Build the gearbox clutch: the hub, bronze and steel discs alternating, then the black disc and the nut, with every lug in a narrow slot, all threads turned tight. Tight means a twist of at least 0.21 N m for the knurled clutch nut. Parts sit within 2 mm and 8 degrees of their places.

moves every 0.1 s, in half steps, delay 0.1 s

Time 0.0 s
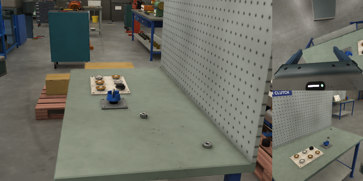C519 R409540489500600500512500599110e343443532

hold
B504500503
B513500509
B526500519
B539501528
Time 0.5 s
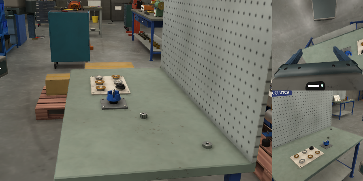C519 R413540490500600500511500599110e345443532

R504502502 B550502536
B558502542
B563503544
B566503545
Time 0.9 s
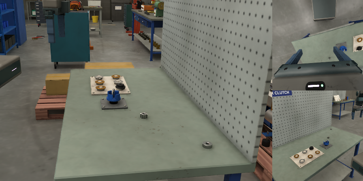C519 R439540501500600500500500600110e365443535

B565503544
B561502541
B554502537
B545502531
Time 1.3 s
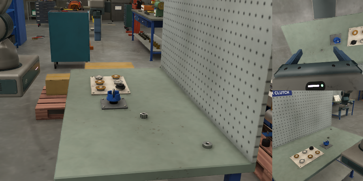C519 R473540519499600500486500599110e397443543

B534501524
B521501514
B509500504
R496498496
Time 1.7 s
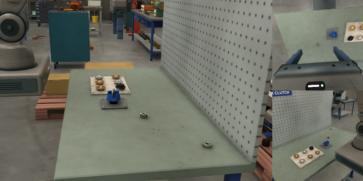C519 R484540526499600500481500598110e407443547

R498498498
hold
hold
hold
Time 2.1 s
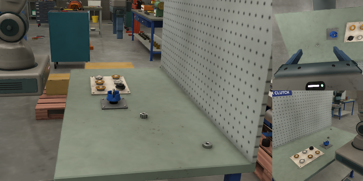C519 R484540525500600500482500598110e407443547

R500502500500500500494
R506514500
R514530501500496500460
R526554503500488500460
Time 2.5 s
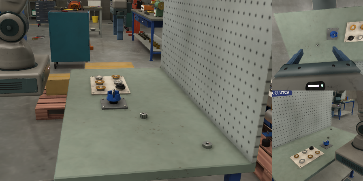C519 R484542526500600500481500598089e408443547

R536576504500480500469
R542592504500474500500
R544596504500470500500
R544596506500468498500
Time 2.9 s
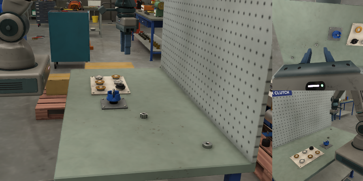C519 R493561527499600500464499593042e425450548

R544596504500468498500
R542598504500470500500
R542598504500470500500
R540598504500468498500
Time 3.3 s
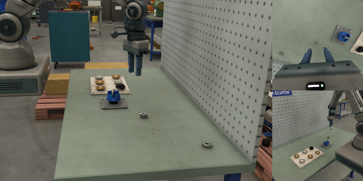C519 R501578528499600500446499584042e438458547

R538598504500468498500
R534598504500470498500
R528594504500472498500
R520580503500478500500
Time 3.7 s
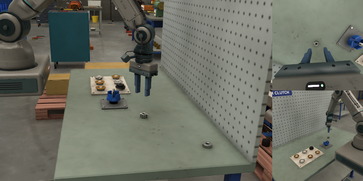C519 R509599529500600500429500570042e452472544

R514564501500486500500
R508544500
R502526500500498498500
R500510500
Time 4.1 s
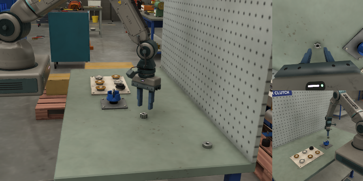C519 R511611529499600500423499563042e460482541

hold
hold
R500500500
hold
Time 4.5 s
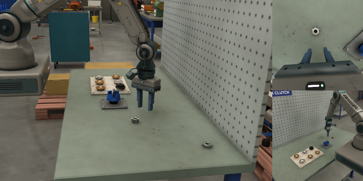C519 R511612529500600500422500563042e460482541

hold
hold
R493500490
R485500481
R472498465
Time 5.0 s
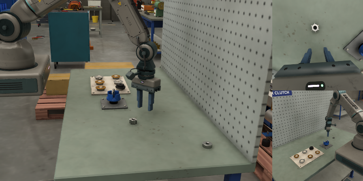C519 R511612528500600500422500563042e460482541

R463498454
R461498452500502500500
R468498460
R479500473e496494492
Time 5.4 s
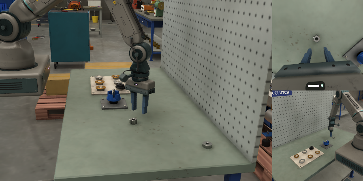C519 R504612520500600500423500564042e458480535

R487500483e498498500
hold
hold
R500498500
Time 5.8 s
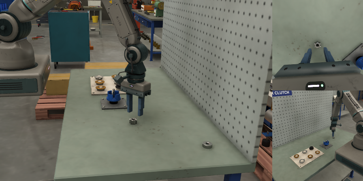C519 R501612516500600500423500564042e457479533

hold
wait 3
R496510494
R491520490
R491534490498500502500
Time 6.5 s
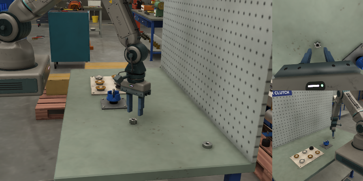C519 R501612516500600500423500564042e457479533

R494538494
R498534498
R498522498
hold
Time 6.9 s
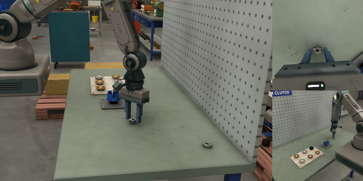C519 R500620514499600499423500564042e460484532

R500502500
hold
R500500500500500500460
R500500500500500500460
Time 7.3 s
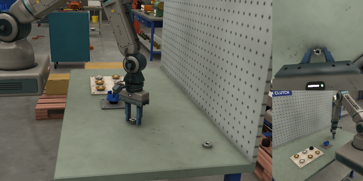C519 R500621514499600499423500564042e461485531

R500500500500500500464
hold
R500492500
R500478500
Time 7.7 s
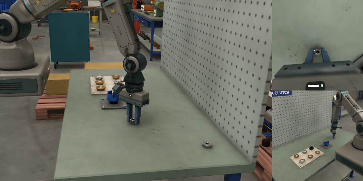C519 R500621514499600499423500564026e461485531

R498454504500496500500
R496430506500486500500
R495420512500476500500
R491424521500472500500
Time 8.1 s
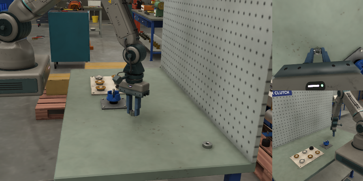C519 R499610515500600499419500559026e457479532

R488440531500472500500
R484458541500474500500
R479474551500474500500
R473488562500470502500
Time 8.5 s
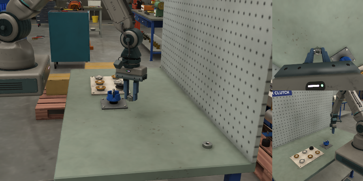C519 R496599522500600499409500542026e448468535

R468496572502468502500
R466500580502464500500
R464500582500464500500
R465500584500462500500
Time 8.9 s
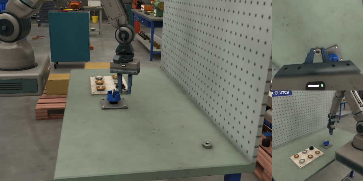C519 R489598537500600500402500518026e444464541

R465500584500462502500
R464500582500464502500
R466502576500468500500
R472504568500476500500
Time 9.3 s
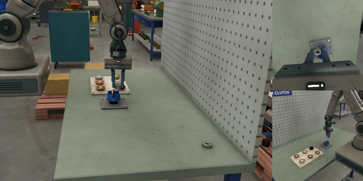C519 R481598554499600499400499492026e442461549

R479508549502486500500
R490512529502494500500
R495512510
R498506502
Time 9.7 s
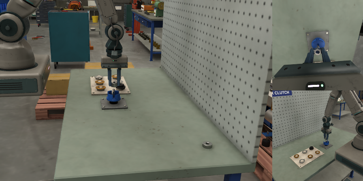C519 R478600563500600500402500482026e441461554

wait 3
R500500500
hold
hold
R500500498
R498500494
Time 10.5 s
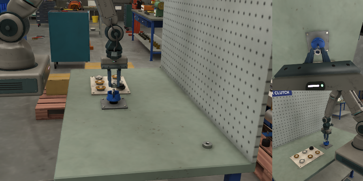C519 R478600563500600500402500483026e442462554

R498502494
R500506496
R500510500
R500510500
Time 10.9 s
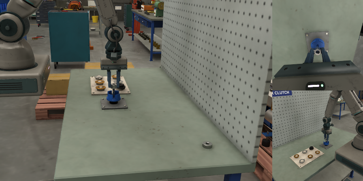C519 R477602562500600500402500483026e442463554

R500510500
R500510500
R500512500
R500510500
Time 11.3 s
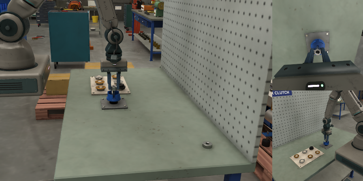C519 R477604562500600500402500483026e444464554

R500510500
R500510500
R500512500
R500512498
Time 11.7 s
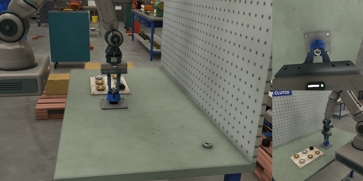C519 R477607562500600500402500483026e446466555

R500510498
R500510500
R500510500
R500512500
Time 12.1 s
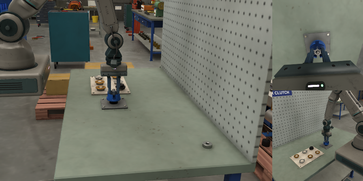C519 R477609562500600500402500483026e447467555

R500510500
R500510500
R500512500
R500512500
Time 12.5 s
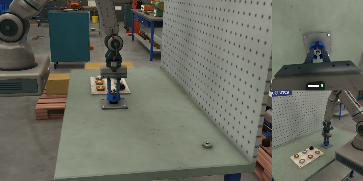C519 R477611562500600500402500483026e449469555

R500508500
hold
hold
R500504500500500500500
hold
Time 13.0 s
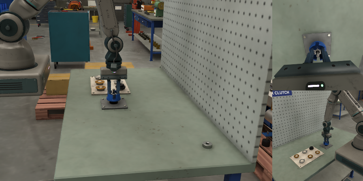C519 R477612562500600500402500483026e450470556

hold
R500502500500500500510
R500500500
hold
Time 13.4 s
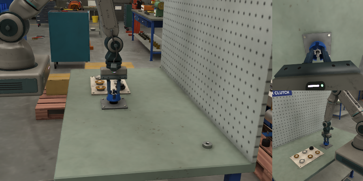C519 R477612562500600500401500483036e450470556

R500494498
R500482500
R500468502500500500504
R496454506500502500500
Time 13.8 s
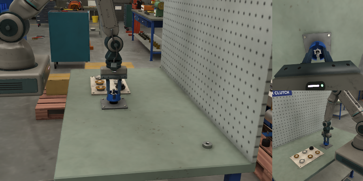C519 R477611562500600500401500483036e449469556

R491448517500504500518
R480458541500512500500e460468534
R470474568500520500508
R463490588500524500500
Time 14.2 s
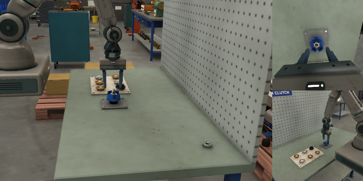C519 R475601566500600500401500487058e441462558

R457498598500528500500
R454502603500530500500
R455506601500530500500
R459516590500526500500
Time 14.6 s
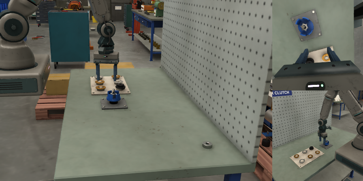C519 R466600585500600499400500506066e434460573

R466524576502524500500
R475532559502518500500
R482538539500514500500
R489534521
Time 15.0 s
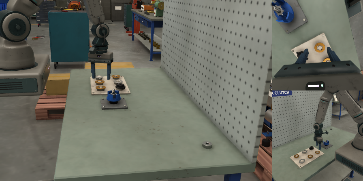C519 R459605602500600500403500524066e430464586

R497526510500504500500
hold
R500504500
hold
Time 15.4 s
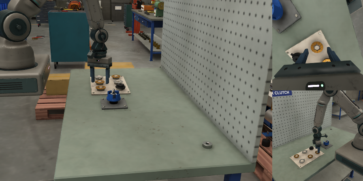C519 R457610605500600499404500528066e432468591

hold
hold
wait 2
R502514498502500500500
R506530498
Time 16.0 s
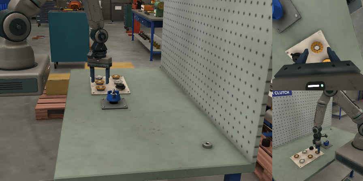C519 R457610604500600499404500527066e432468591

R506534498
R502526500
R498514500
hold
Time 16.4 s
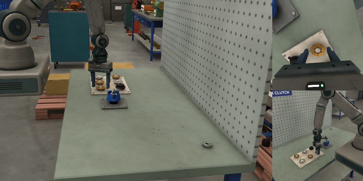C519 R458617604500600500404500527066e437473592

hold
R500498500500502500460
R500498500500502500460
R500500500500500500460
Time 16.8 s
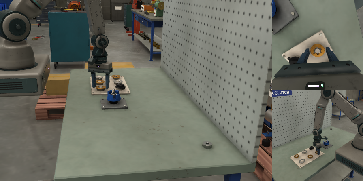C519 R458617604500600500404500528050e437473592

R500500500500500500490
R500498500500500500490
R500482500500500500490
R502464498500498500500
R503444490500494500500
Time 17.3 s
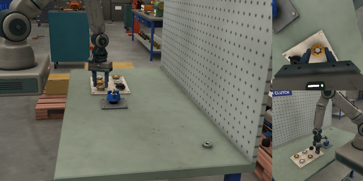C519 R458614604500600500404500528049e436472592

R507434482500488500500
R512440469500484500500
R520454457500482502500
R527474438500480502500e505482452
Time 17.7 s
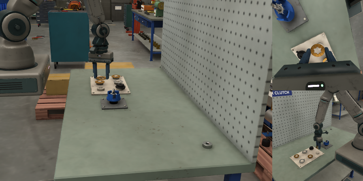C519 R460602600500600500402500519049e431463584

R534488422500478500500e519492447
R539498408500474500500
R546500397498472500500
R546500395498472500500
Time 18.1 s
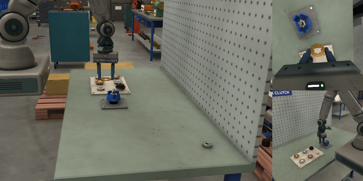C519 R468600583499600500400499502049e434460572

R543502402500472500500
R534514420500478500500
R525526441500486498500
R514528471
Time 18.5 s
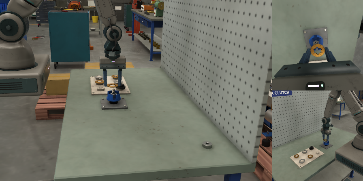C519 R476602564499600500401499484049e441462557

R504524492
R500514500
hold
hold
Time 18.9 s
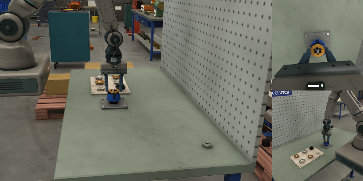C519 R477606562500600500401500483049e446465555

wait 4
R500502500
R500506498
R500510498
R500512498
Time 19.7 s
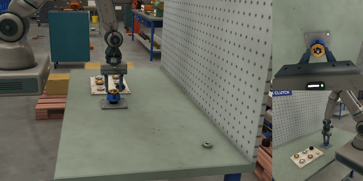C519 R477607562500600500401500483049e446466555

R500512500
R500512500
R500512500
R500512500
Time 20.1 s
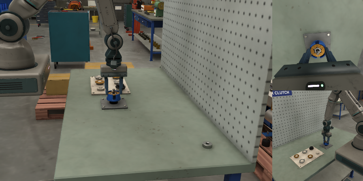C519 R477609562500600500401500483050e448468555

R500510500
R500510500
R500510500
R500512500
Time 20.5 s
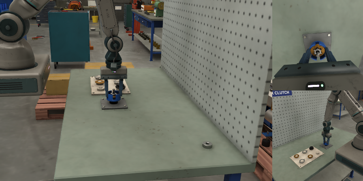C519 R477612562500600500401500483049e450469556

R500508500
R500504500
hold
hold
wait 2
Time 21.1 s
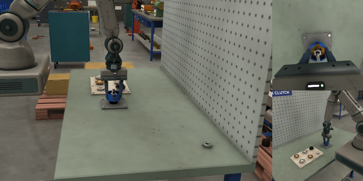C519 R477613562500600500401500483050e451471556

R500502500500500500510
R500500500
hold
R500496500
R500484500
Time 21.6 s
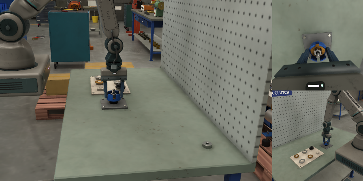C519 R477613562500600500401500483059e450471556

R500468500
R500450504
R499442514500500500504
R500452540
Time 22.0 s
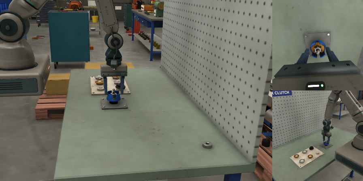C519 R477607562500600500401500483060e446466555

R502470566500498500504
R503486590
R502496604e490508569
R502500612e490514575
